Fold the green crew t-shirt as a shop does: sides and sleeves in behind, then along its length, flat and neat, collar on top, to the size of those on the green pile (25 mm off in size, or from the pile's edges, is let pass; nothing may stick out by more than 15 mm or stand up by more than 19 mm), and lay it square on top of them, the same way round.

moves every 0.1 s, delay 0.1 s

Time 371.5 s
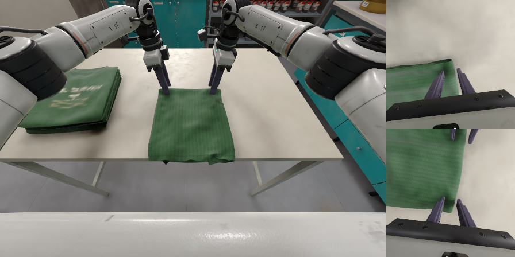C555 R520600370486599500498499600039e563535303 L472600370514599500498500600040e428535304 E500555

R500505500 L500505500
R500504500500500500496 L500503501500500500494
R500502501 L500502501
R500501503500500500491 L500501502500500500489
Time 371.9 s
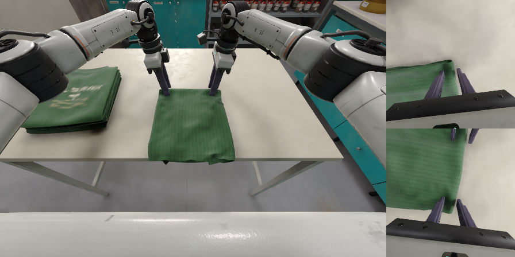C555 R520602370486599501499499600039e563536303 L472602370514599500498500600040e428536304 E500555

R500500503 L500500503
R500499503500500500494 L500500503500500500484
R500499503 L501500503
R500500503500500500492 L500500503500500500493
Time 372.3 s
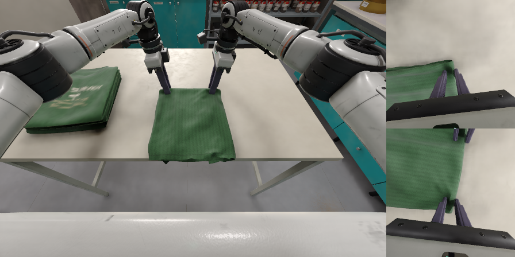C555 R520601371486599500499500600025e561536303 L472602372514599500498500600025e430536304 E500555

R500501503 L500500503
R500500503501500500495 L500500503500500500495
R500500503 L500500503
R500500504500500500494 L500500503500500500494
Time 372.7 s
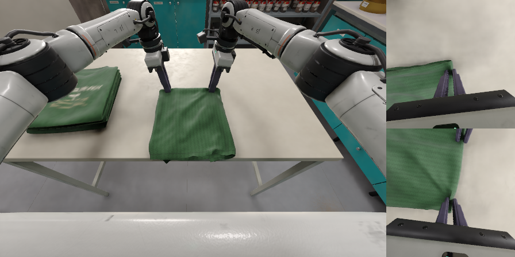C555 R520601372486599501498499600013e559536303 L472602373514599500498501600013e432535304 E500555

R499500504500500500494 L500500504500500500494
R500501504 L500500504
hold
hold
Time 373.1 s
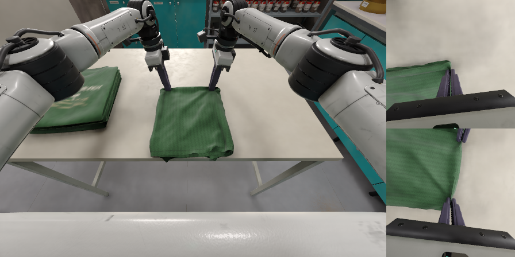C555 R520602374486599501498499600006e555535303 L472602374514599499498501600005e436535304 E500555

hold
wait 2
R500501501 L500501501
hold
hold
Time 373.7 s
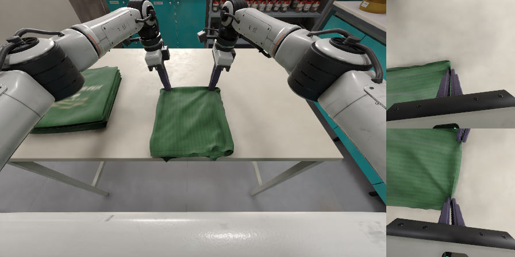C555 R520602374486599501498499600006e555535303 L472602374514599500498501600005e436535304 E500555

hold
R500500502501500500500 L500500502501500500500
R500500503502500500500 L500500503502500500500
R500500505503500500500 L500499504504500500500
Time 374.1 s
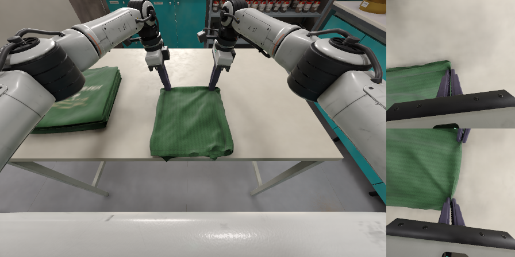C555 R520602375486599502498498600006e556535303 L472602375514599501498499600005e435535304 E500555

R500499506504500500500 L500499505505500500500
R500499505504500500500 L500499506504500500500
R500499505504500500500 L500499506504500500500
R500499506505500500500 L500498506505500500500
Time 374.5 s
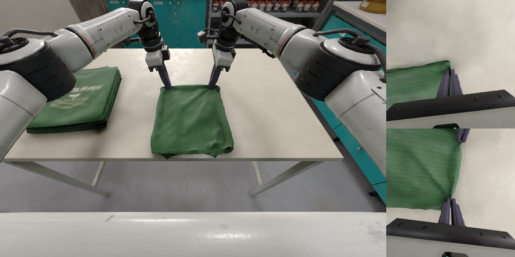C555 R520601377486599508498492600006e560535303 L473601377514599508498492600005e431535304 E500555

R500499506505500500500 L500498505505500500500
R500499505503500501500 L500499505504500500500
R500500504502500501500 L500500504
L500500502
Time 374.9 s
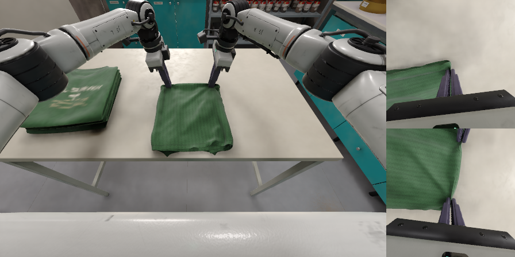C555 R520601379486598513499486599006e563535303 L472601379514598513498487599005e428535304 E500555

hold
L500500500501500500500
L500500500
hold
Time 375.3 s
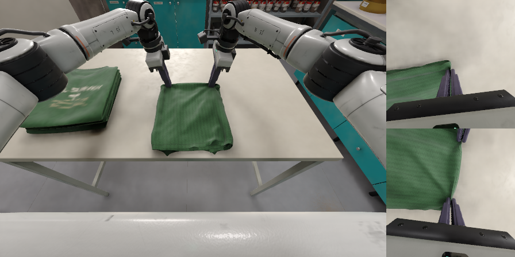C555 R520601379486598514499486599006e563535303 L473601379514598514498486599004e428535304 E500555

R500500500
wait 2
R499499499
hold
R500500500
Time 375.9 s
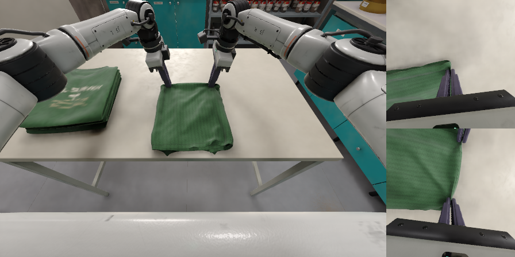C555 R520600379486598514499486599006e564535303 L472601379514598514498486599004e428535304 E500555

hold
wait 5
R500501501501500499517 L500500500499500499517
R500501501501500499525 L500500501499500499525
R500500502 L500500502
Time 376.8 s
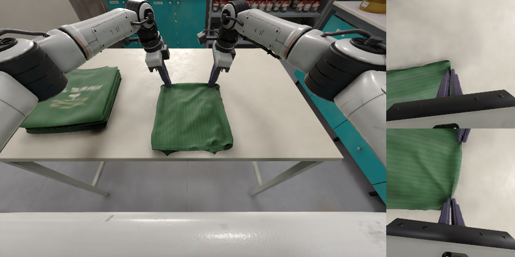C555 R520601379487598514498485599006e564535303 L472600380515598513498487599011e428535304 E500555

R500499502 L501500502
R500497501 L501498501
R500495501 L500495500
R500492500 L500492500
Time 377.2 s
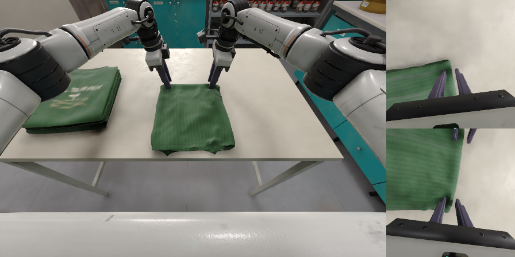C555 R520600380487598514498485599031e562535303 L473600380515598513498487599029e429535304 E500555

R500490500 L500490500
R501489500 L500488500500500500503
R500489499 L500488499
R500489496 L499489497
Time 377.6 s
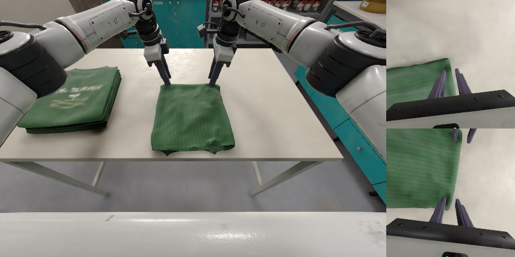C555 R520595380487598514498485599031e563532303 L473595380515598513498487599032e429532304 E500555

R500489493499500500500 L499489493
R500488487 L500489487499500500500
R500489481498500500500 L500490481498500500500
R500492477 L500492477498500500500
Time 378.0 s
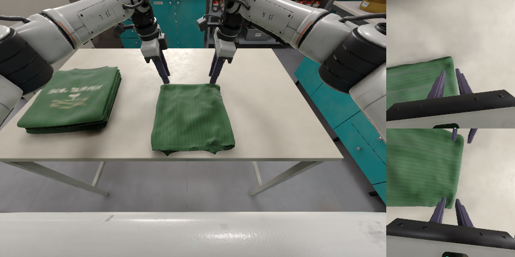C555 R520590374487598513499487599031e569530302 L472590374515598512498488599032e423530303 E500555

R500495475497500500500 L500494475497500500500
R500497474497500500500 L500497474497500500500
R500499473497500500500 L501499474497500500500e484496495
R502501471497500500500e521498494 L502501472497500500500
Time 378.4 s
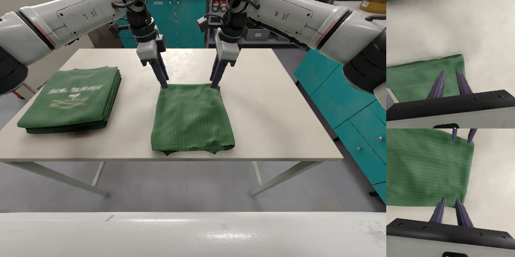C555 R520588362487599510499490599031e579529300 L472588363514599509498491600032e414528300 E500555

R502501470497500501500 L503501470497500500497
R502501469497500501500 L502501469497500500500
R502503469496499500500 L502502470496500500500
R501502472 L501502472
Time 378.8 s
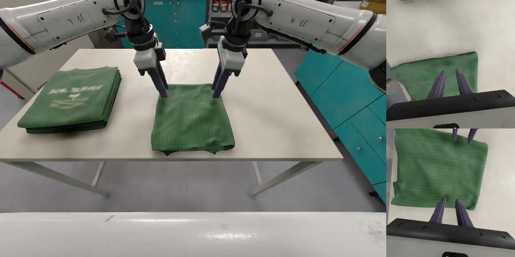C555 R520589349486599506498493600031e587529297 L473589350514599505498495600029e407528298 E500555

R501502475497500500500 L501503475497501500500
R500504477497500500500 L501504478
R500506480497500500500 L500506480497500500500
R500507482 L500507481
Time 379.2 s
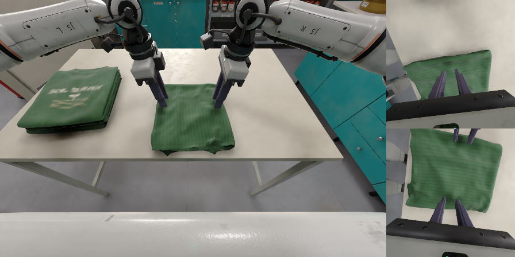C555 R520590339486599503498496600031e591530296 L474590341514599503498497600029e403529296 E500555

R500509482498500500500 L500508482498500500500
R500510484 L500509485
R500509488 L500509487
R500507491499500500500 L500507491499500500500
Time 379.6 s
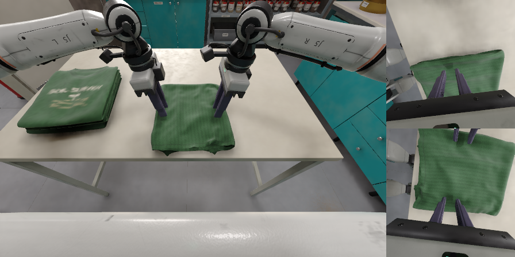C555 R520594332486599501498498600031e594532294 L473594333514599501498500600029e400531295 E500555

R500505494 L500505495
L500503497
hold
hold
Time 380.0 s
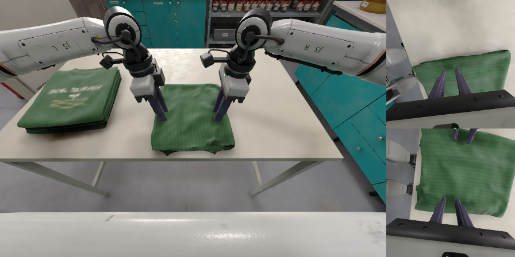C555 R520596330486599501498499600031e595533294 L473596331514599500498500600029e399532294 E500555

hold
R500503500 L500503500
R500506500 L500506500
R500509499 L500509500
R500509499 L500510499
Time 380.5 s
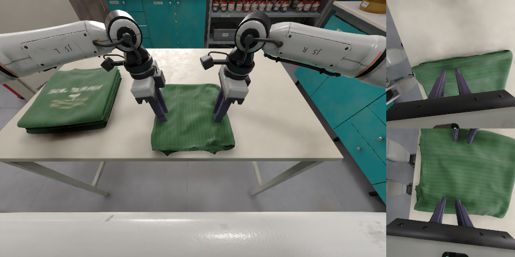C555 R520598330486599501498499600031e595534294 L473598331514599500498500600029e399533294 E500555

R500508500499500500500 L501509499
R500507500 L501507500
L500504500
hold
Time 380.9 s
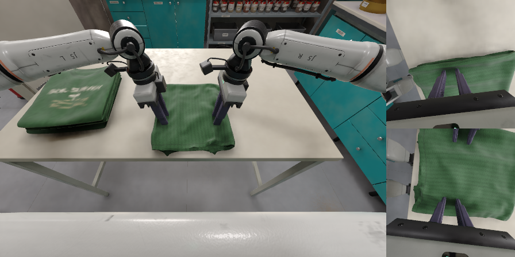C555 R520601330486599500498500600031e595536294 L474601330514599500498500600029e399534294 E500555

R500500500 L500500500
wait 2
R500501501501500500500 L500501500
R501502501 L500501500499501500500
L500501500
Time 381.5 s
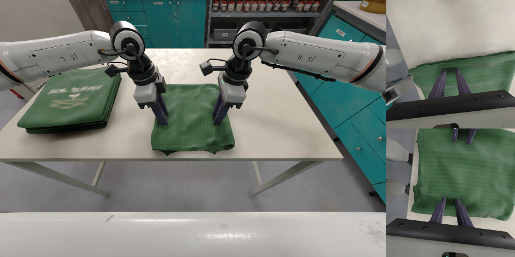C555 R520602330486599501498499600031e595536294 L474602331514599500498501600029e399535294 E500555

R500502500 L500501500
R499502500 L500502500
R500502500
R500502500
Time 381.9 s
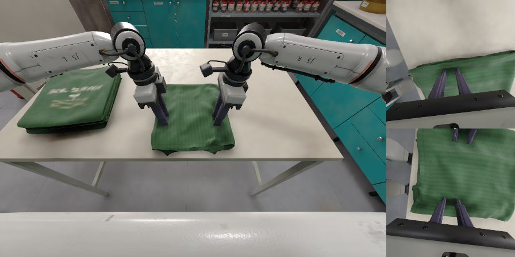C555 R520602330486599501498499600031e595536293 L474602331514599499499501600030e399535294 E500555

R500502500 L500501499
R500501499
R500501498 L500501498
R500502497 L500502497
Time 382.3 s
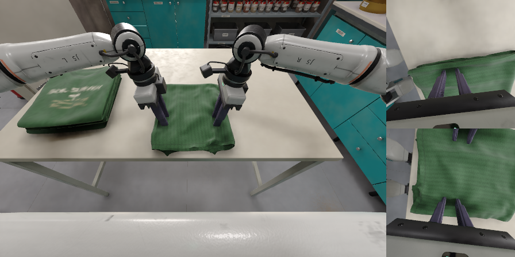C555 R520603330486599501498499600031e596536293 L474602330514599499499501600030e399535294 E500555

R500502495 L500502495
R500501494 L500501494
R500501493 L500501493
R500502491 L499501491
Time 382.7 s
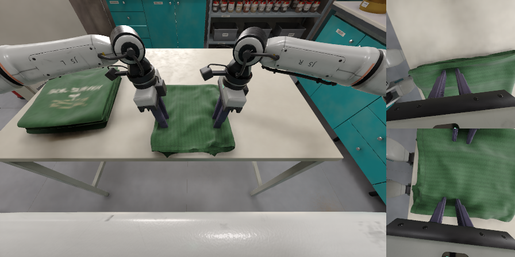C555 R520603327486599501498499600031e597537293 L474603328514599499499501600030e398535293 E500555

R500502490 L499501490
R500502489 L500502490
R500502488 L500502489
R500502488 L500501489
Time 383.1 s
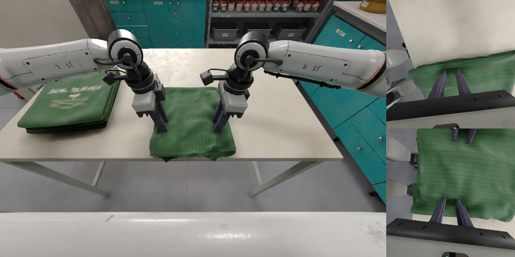C555 R520604323486599501498499600031e598537292 L473603323514599499499501600030e396536292 E500555

R500502488 L500501489
R500502488 L500501489
R500502487 L500501488
R501502487 L500502488
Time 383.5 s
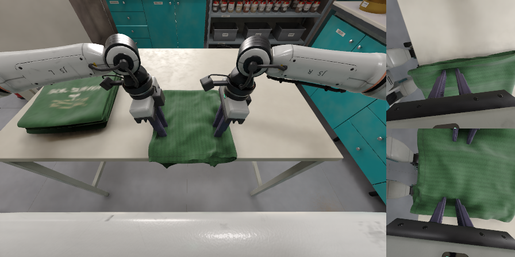C555 R520604318486599501498499600031e600537291 L473603318514599499499501600030e394536291 E500555

R501502488 L500502489
R500502488 L500501489
R500503488 L500501489
R500503488 L500502489
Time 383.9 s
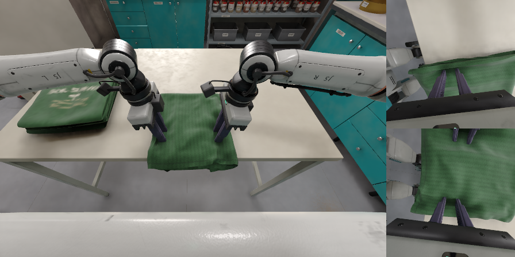C555 R520604313486599501498499600031e601537290 L473604314514599499499501600030e393536290 E500555

R500502487 L500502489
R500502488 L500501489
R500502489 L500501490
R501503490 L500502491
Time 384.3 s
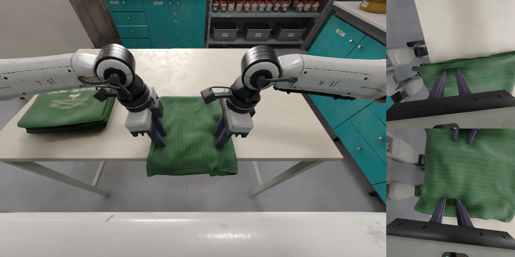C555 R520604308486599501498498600031e602537289 L473604309514599499499501600030e391536289 E500555

R501503491 L500502492
R500502492 L500501493
R500502493 L499501495
R500503495 L499502496
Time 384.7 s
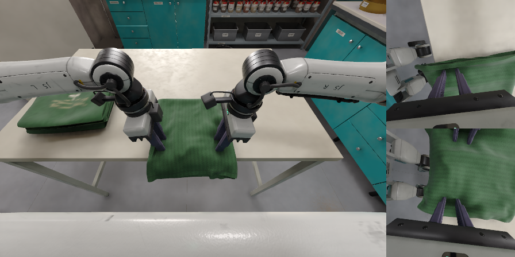C555 R520604305486599501498499600031e603537289 L473604306514599499499501600030e391536289 E500555

R500503497 L500502497
hold
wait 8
R500500499 L500499500500499500500
R500497499499500500500 L500496500
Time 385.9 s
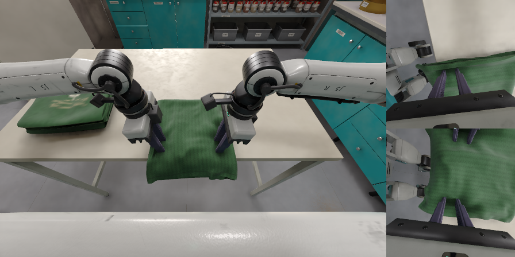C555 R520604304486599501498499600031e603537289 L473604305514599499499501600030e390536288 E500555

R500493499 L500493500
R501489500499500500500 L500489501
R501486500 L500486501
R501485500 L499485501500500500503
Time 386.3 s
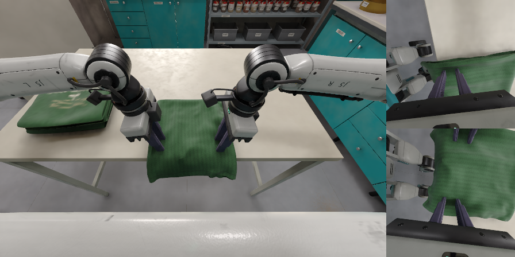C555 R520601304486599500499500600031e603536289 L473601305514599499498501600029e390535288 E500555

R502484501 L497484501
R504484502500500500504 L496483502500500500505
R507484503 L494484502
R509485502500500500506 L492485503500500500503
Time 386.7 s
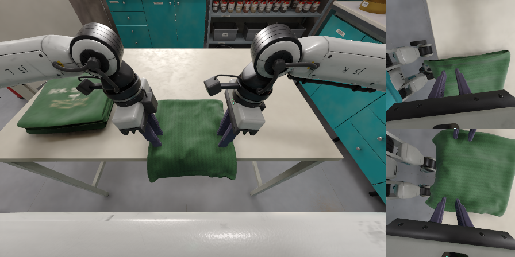C555 R522593304486599500498500600031e604532288 L472592306514599500498501600035e389531287 E500555

R507488502 L493489503
R505493502 L495493502
R502497501 L498496501
R500499500
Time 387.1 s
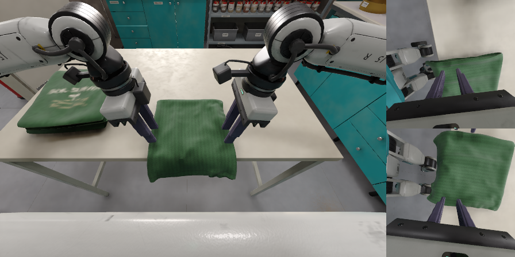C555 R524588305486599500498500600037e606531286 L469588307514599500498501600036e388529286 E500555

hold
hold
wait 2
B497500500
B487500500
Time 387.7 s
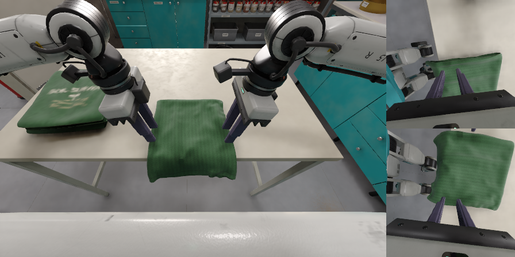C555 R524588305486599500498500600037e606530286 L469588306514599499498501600036e388529286 E500555

B473500500
B460500500
B450500500
B444500500
